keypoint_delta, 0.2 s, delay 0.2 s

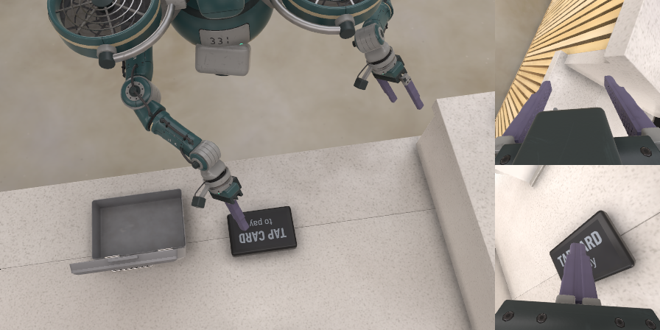R -46 1205 355, 37 77 -52, -68 60 41, 0. L 391 1125 672, 55 78 -30, 52 -60 -60, 80. Camera 1302, -3 92 40, 100 3 0

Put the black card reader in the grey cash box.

R541542496506498503508499505 L500500500500500500500500500
